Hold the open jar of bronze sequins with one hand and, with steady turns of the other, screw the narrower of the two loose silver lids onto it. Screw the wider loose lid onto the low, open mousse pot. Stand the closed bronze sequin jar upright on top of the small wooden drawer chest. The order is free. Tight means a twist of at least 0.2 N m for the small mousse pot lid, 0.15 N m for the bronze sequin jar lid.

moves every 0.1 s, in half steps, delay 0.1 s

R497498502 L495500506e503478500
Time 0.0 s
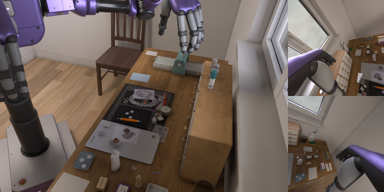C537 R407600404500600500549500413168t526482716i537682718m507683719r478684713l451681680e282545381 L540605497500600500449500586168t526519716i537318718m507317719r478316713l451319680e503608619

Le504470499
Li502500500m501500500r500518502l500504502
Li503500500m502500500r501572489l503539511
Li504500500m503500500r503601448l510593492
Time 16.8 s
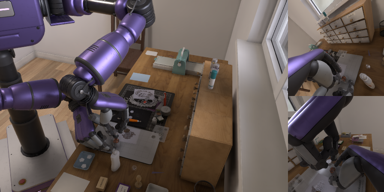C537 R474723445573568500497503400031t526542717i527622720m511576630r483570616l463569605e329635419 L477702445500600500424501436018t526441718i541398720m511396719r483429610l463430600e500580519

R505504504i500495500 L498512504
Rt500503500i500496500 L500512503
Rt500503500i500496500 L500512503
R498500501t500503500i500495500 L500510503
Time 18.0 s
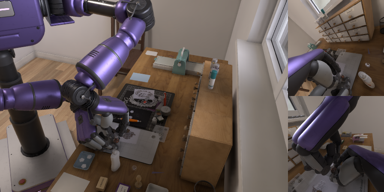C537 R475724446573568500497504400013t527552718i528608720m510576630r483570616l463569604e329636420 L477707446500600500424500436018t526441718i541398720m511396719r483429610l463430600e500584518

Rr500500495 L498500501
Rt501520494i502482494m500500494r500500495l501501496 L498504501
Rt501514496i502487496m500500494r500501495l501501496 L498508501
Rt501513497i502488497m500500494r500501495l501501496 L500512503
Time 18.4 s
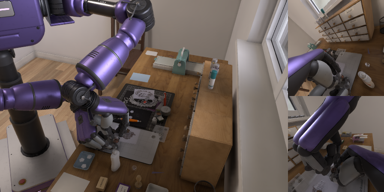C537 R475724446573568500497504400011t527554717i527606719m511576622r483570609l463570598e329636420 L477708446500600500424500436018t526441718i541398720m511396719r483429610l463430600e500584518

Rm500500495r499501495l500501496 L498512504
Rm500500495r499501495l500501496 L498512504
Ri502487496m500500495r499501495l500501496 L500510503e490512482
Ri502486496m500501495r500501496l500501496 L498508501e490508482
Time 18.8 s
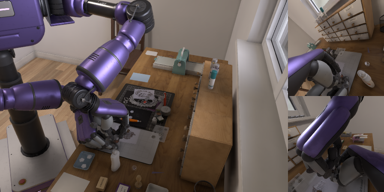C537 R475724446573568500497504400011t527554717i528607720m512576614r483571602l462571592e329636421 L477712446500600501424501436018t526441718i541398720m511395719r483429610l463430600e499586517

Rr500502497l500501497 L498508501e491510480
Rm500502497r500502498l500501498e499506496 L498510504
Rt501515497i502485496m500502498r499503499l500501499 L500508503
Rt500518495i502483494r499503499 L501506502
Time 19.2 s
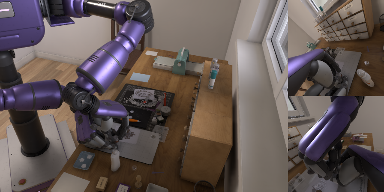C537 R475724446573568500497504400012t527553718i528606719m512578610r483573599l461573589e330636420 L477713446501600500423500436018t526441718i541398720m511396719r483429610l463430600e499586517

Rt502522494i503479493
Rt501518495i503482494r500501499
Rt501514496i502486496m499500499
Rt501515496i502485496
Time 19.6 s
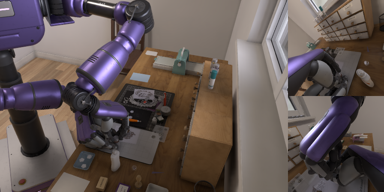C537 R475724446573568500497504400012t527554718i528606719m512579610r482575598l461573589e330635421 L477714446500600500424500436018t526441718i541398720m511396719r483429610l463430600e499586516

R498498501t501519495i502482494
Rt501514497i502486496
hold
hold
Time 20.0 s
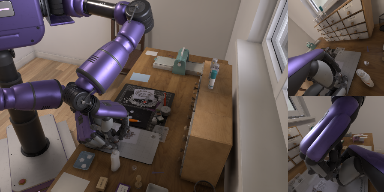C537 R475724446573568500497504400013t527554718i527606720m511579609r483575598l461573589e330635421 L477714446500600500424500436018t526441718i541398720m511396719r483429610l463430600e499586516

hold
L497502507500516500500
L497500507500532500500t502492498m500502500r500500498l500500498
L497500507500534500500t502489497i500505499m500504499r500499495l500499496
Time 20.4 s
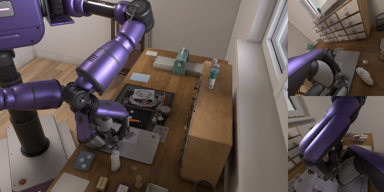C537 R475724446573568500497504400013t527553718i527606720m511579609r483575598l461573589e330635421 L477714446500600500418500442018t526441718i541398720m511396719r483429610l463430600e499586517

L499502506500534500500t501488497l501499496
L501502504500558500500t500489497r500499495l501499496
Rt501516496i502485496m500500501 L501500504500586500500r499499495l501499496e521480551
Rt501519495i503482495 L500500507498598501500e530470574
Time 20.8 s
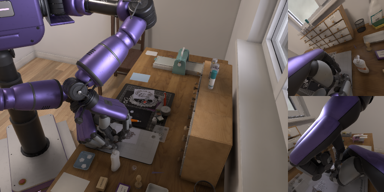C537 R475724446573568500497504400013t527553718i527606720m511579609r483575598l461573589e330635421 L477714446500600501402500479017t527440718i542398720m511396719r483428604l463429594e502583523

Rt501518495i503483495 L497500507498596501500r499499496l500499496
Rt501520495i503481494e498502501 L497500507498584501500e538522610
Rt502522494i503478493 L499502508497566502500t500492498i499504499m500503499r500499498e535556612
Rt501519495i502481494 L500500507494536502500t500497500i500502500m500501500r500500501l500500501e521552578
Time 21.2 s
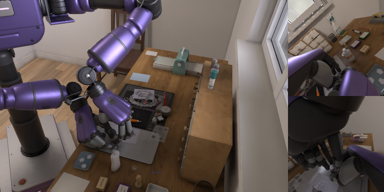C537 R475724446573568500497504400012t527554718i528606720m511579609r483575598l461573589e330635421 L476714446500600503411499546017t527440718i543398720m511396719r482427600l462428590e509579544

Rt501522494i502478493 L501500504t500501500i500499500m500499500r500501502l501501502e508536529
Rt501525493i503476492 Lt500502500i500498500m500498500e501522502
Rt502524493i504477492 Lt500503499i500497499m500497499r500500501l501500501
Rt502525493i504476492 Lt499504500i500497500m500496500
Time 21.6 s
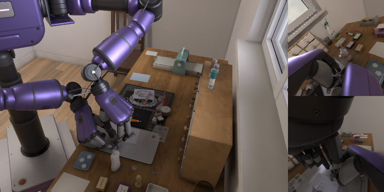C537 R475724445573568500497504400012t526554718i527606720m511579609r483575598l461573589e330636420 L476714446500600501416499555021t528442718i543395720m511394719r483428601l462429592e511586556

Rt502524493i504477492 Lt499504500
Rt501517496i502483495m500501499r499501498l501501499 Lt499504500m500500501
Rr499501499 L500498503500496500500m500501500
Rt501521495i503480494l501500500 L498498504500476500500t499504501e491526455
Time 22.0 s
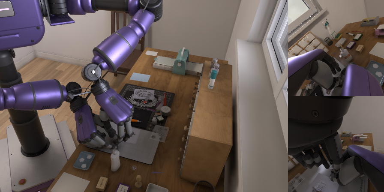C537 R475724446573568500497504400013t526554718i527606720m511579609r482576597l461574588e330635420 L477714446500600500415500553025t528444717i543393720m511392720r483428602l462428592e511586556

Rt502525493i504475492m500500501 L497496502500452500500l499500500
Rt501521495i503480494m500499500 L497498500502428499500e471532386
Rt501515496i502485495 L497500500503410498500t500499500i499498499r501501503l500501502e461532364
L496500498503402498500t500497499l500500503e453528364
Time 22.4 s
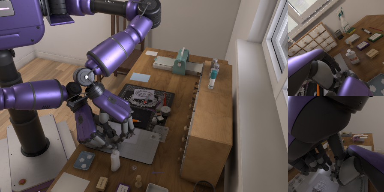C537 R475724446573568500497504400012t526554718i527606720m511579609r482576597l461574588e330635421 L477713447499600499401499513029t527448719i543393720m511392719r483428602l461428592e510591546

Rt501516496i503483495m500500501 L496500498504400499500i499499499r500501503l502504506e451522375
Rt501517495 L496496498504412499500t499497500r500501503l502503506
Rt501517496 L496498501507430500500t499497500i500503500m500503500r499501511l502502509
Rt501520495i503480494 L500498500504460499500t499495500i500504500m500505500l501500506
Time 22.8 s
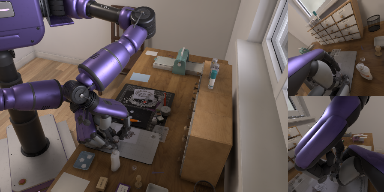C537 R475724445573568500497504400012t527554718i528607720m511579609r482576597l461574588e330635420 L477713446500600499420500439025t526444718i542392719m511393719r483430610l463432601e502598523

Rt501523494i503477493 L498502501503488500500t500499500i500505500m500505500
Rt502525493i504474492 Li500505500m500505500
Li500499500m500506500
Rt501519495i502480494m500501499 Lm500506500
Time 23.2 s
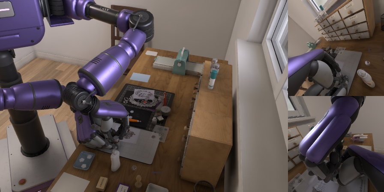C537 R475724446573568500497504400011t527555718i528606720m511579609r482576597l461574588e330635420 L477714446500600500424500435020t526444718i542397720m511398720r483430616l463432604e501599521

Rt501518495i502481494 L498498501500502500500m500506499
Rt502521494i503478493 L498500501500522500500t501494499i499503500m500502499r500499499e496492491
Rt502524493i504475492m500500501 L498500501500550500500t501490498i499505499m499503498r500499496l500499497
Rt502527492i504472491 L498498501498576501500t501488497i499506499m499504498r500500495l501499495
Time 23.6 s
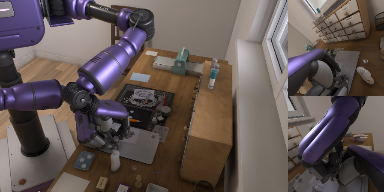C537 R475724445573568500497504400012t526555718i527606720m512579608r482576597l461574588e330635420 L477714446500600501413501451018t527443718i541396720m511401720r483429614l463432603e502596523

Rt502530490i505470489 L500498503498592501500r500500495e526474558
Rt503531490i506468488 L499498506497598500500t500490497m500504498r500500495l501499496
L498498504497598500500i499505498r500499495l501499496e533474596
Re497506500 L496500505497586502500r500499495l501499496
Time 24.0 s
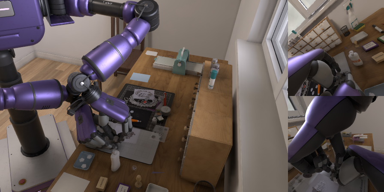C537 R475724446573568500497504400011t526555718i528606720m512579609r482576597l461574588e330635421 L477714446501600502403500523017t527441718i542396720m511401719r483429607l463430597e509589542

Rt503530491i504469489 L498496504497570502500t499493498l500499497e522488587
L497500507497542502500t500497499i500502500m500501499r499500500l500500501
Rt502531490i504468488 Lt500501500i500500501m500499500r500500503l500501503
Rt502531490 L498498504t499502500i500498500m500498500
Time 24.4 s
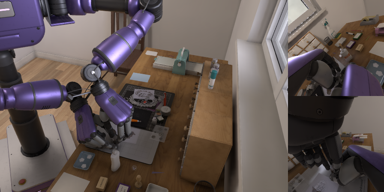C537 R475724446573568500496503400011t527555718i527606720m512579609r482576597l461574588e330635420 L477714446500600502417499555018t529442718i542394720m511400719r483429606l462430596e512587556

Lt498503500i500498499m500497500r500500501
Lt498504500i500497499m500497500
hold
Lt498505500m500499500
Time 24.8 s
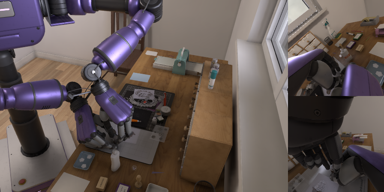C537 R475724446573568500497503400011t526555718i527606720m512579609r482576597l461574588e330635421 L477714447500600501416500554023t528443717i542391719m511396720r483429608l462430598e512587557

Lt498505501m500499500
L500498503500478500500t498505501e491506453
L500496503500450500500t498505501e481512413
L496498501500426500500t498505501e468518378
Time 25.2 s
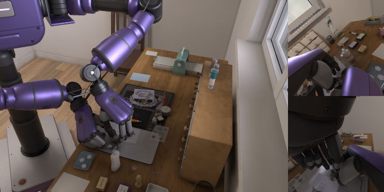C537 R475724446573568500497503400011t526555718i527606720m512579609r482576597l461574588e330635421 L477714447499600499407499538028t527447718i542391719m511396720r483429608l462430598e511588551

Rt503530491i505470489 L496500498502408499500t499501500m500498500r500500501l501500501
Rt502524493i504475492 L497500500505400497500t500496500i500501500m500497500r500500504l500500503e453538364
Rt503527492i505472491 L496498498506402498500l501501504
Rt503530491i505470490 L495498496506414498500t500496500r500500504l501501504
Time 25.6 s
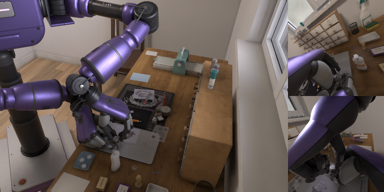C537 R475724445573568500497503400012t526555718i527606720m512579609r482576597l461574588e330635420 L477714447500600498403499474028t526446718i542391720m511393720r483430610l462430600e506593533

Rt502525493i504474491 L497500500506430501500t500496500i500503500m500503500r499500505l501501504e465532429
Rt502524493 L498500501503460500500t500499500i500505500m500506500
Rt503527492i505472490 L498500501501488502500i500506500
Rt503530491i505469489 Li500506500m500506500
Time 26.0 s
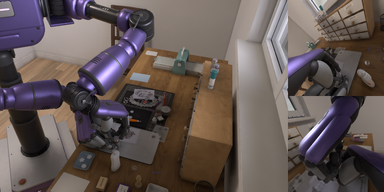C537 R475724445573568500497503400012t526555718i528606720m512579609r482576597l461574588e330635420 L477714446500600500424500435022t526445718i542396720m511397720r482430616l463432605e501598521

Rt503531490i505468488 L500500500500502500500i500501499m500506499
Rt503528492i504471490 Li499500499m500507499
Rt503531490i505468488 L497498500500502500500m500507499
L497498502500522500500t501494499i499503500m500502499r500500499l500500499
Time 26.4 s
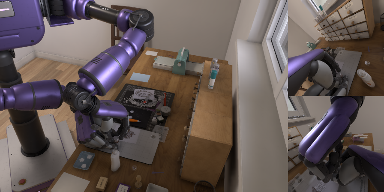C537 R475724445573568500497503400011t526555718i527606720m512579609r482576597l461574588e330635420 L477714446500600501424500435020t526445718i542397719m511401720r482430616l463432605e501598521

L497500502500550500500t501490498i500504500m500503498r500499496l500499496
L497500502498576501500t501488497i499506499m500504497r500500495l501499495e517482535
L500500503497592500500t500490497r500500495l502499496e526472558
L501498504497598500500r500499495l501499496
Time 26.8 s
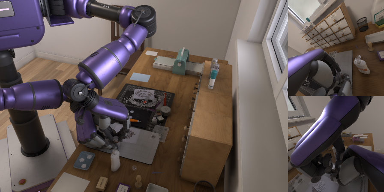C537 R475724445573568500497503400011t526555718i527606720m512579609r482576597l461574588e330635420 L477714446500600501403500475017t527443718i542397720m511402719r482429611l463431600e504595527

L498498504498598501500r500499495l501499496e533476596
L496498505497586502500t499491498r500499495l501499496e529478597
L496498505496570501500t499492498m500503498l500499497
L496498505496542501500t500497499i500502499m500501499r499500500l500500501
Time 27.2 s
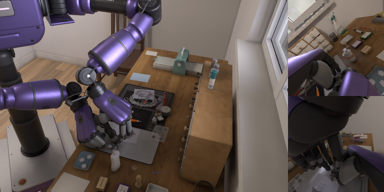C537 R475724446573568500497503400011t526555718i527606720m512579609r482576597l461574588e330635421 L477714446501600502410500544017t527443718i541397720m511402719r483429605l463429595e510588547

L498496504495514503500t500501500i500499500m500499500r500500503l500501503
Lt499502500i500498500m500498500
Lt499504500i500498500m500497500
Lt499505500i500497500m500497500
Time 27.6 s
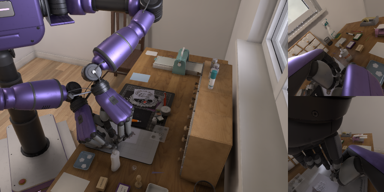C537 R475724446573568500497503400011t526555718i527606720m512579609r482576597l461574588e330635421 L477714446500600500416500555021t529443717i542394720m511399719r483429608l462430597e512587557

hold
Lt498505501m500499500
hold
L498498504502478499500t498505501e490504448
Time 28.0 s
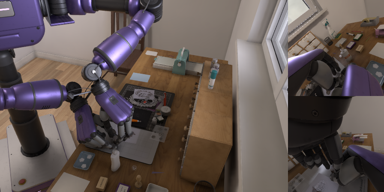C537 R475724446573568500497503400011t526555718i527606720m512579609r482576597l461574588e330635421 L477714446500600500416500554025t528446717i542392720m511396720r483429608l462430597e512588558

Re497506500 L498498504502450499500e482508408
L496498501502424499500t498505500
Rt503528491i505471490 L496504501503408498500t500499500e461536364
Rt503531490i506468489 L498498497503402498500t500495500i500499500m500498500r500500501l501500501e454534369
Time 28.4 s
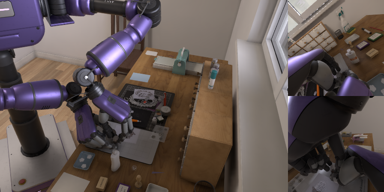C537 R475724446573568500497503400011t526555718i527606720m512579609r482576597l461574588e330635420 L477714447499600498400499503030t526450718i542392720m511396719r483429608l462430598e508591539

L496500498506402498500t500494500m500496500r500500504l500500503e454536383
Rt503530491i504469489 L496500498506414498500i500500499l501502504
Rt502524493i502475491 L496502501506430501500t500496500i500506499m500503500r500501506l501502505
Rt502527492i503472490 L498498501503458500500t500494500i500507500m500506500l501501504
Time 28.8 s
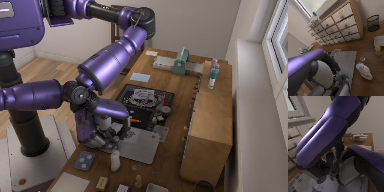C537 R475724445573568500497504400012t526555718i527606720m512579609r482576597l461574588e330636420 L477714446501600499420500440024t527444718i542393719m511394720r483429613l463432602e502599523

Rt503530491i506469489 Lt500499500m500506500
Rt503532490i505468488 Li499500500m500506500
Lm500506499
L498500501t500493499i500504499m500501499l500500499
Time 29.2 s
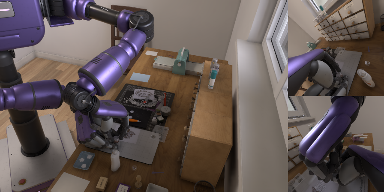C537 R475724446573568500497503400011t526555718i527606720m512579609r482576597l461574588e330636420 L477714446500600500424500435020t526444718i541396720m511400720r483430615l463432604e501600522

L498500501500500500500t500489497i500507498m499501498r499499496l500499496
Lt500489497m499502498r500500495l501499495
Lt501491498i499505499r500500495l502499496
L500500503500506500500t501489498i499505499m500503499r500500495l501499496e492498486
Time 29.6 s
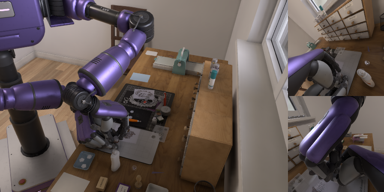C537 R475724446573568500497503400011t526555718i527606720m512579609r482576597l461574588e330636420 L477714446500600500424500435017t526442718i542398720m511400719r483430611l463431600e501600522

L498500501500530500500t502484496i498508498m500506498r500499495l501499496e500492500
L500498503500558500500t502480494i498511497m500508497r500499495l500499496
L501500504500580500500t503478493i497512496m500509496r499499495l500499496e519474538
L498500504498594501500t503477492i497513495r499499495l500499496
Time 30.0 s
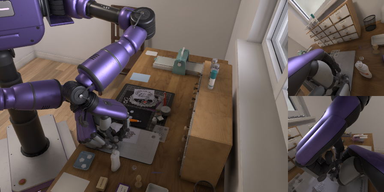C537 R475724446573568500497503400011t526555718i527606720m512579609r482576597l461574588e330635421 L477714446500600501408500462015t526441718i542398720m511400719r483429605l463429595e503597525

L498500504498600501500t503477493i497513495m499509496r499499496l500499496e534474586
L499500506497596500500r500498497l500499497e533476599
Re497506500 L499498506496582501500r500498498l500499498
L498498504497564502500t502484495i498510497m500506497e519490579
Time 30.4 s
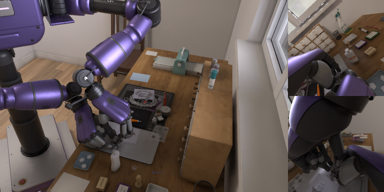C537 R475724446573568500497503400011t526555718i527606720m512579609r482576597l461574588e330635421 L477714446501600502406500535015t526440718i542398720m510401719r483428600l462427590e509589544

Rt503529491i505471490 L496502505497534502500t500495499i499503499m500502499r500501501l500500501
Rt503532490i506468489 L498496504t499501500i500499500m500499500
Lt499502500i500498500m500498500l501501501
Lt499504500i500498500m500497500
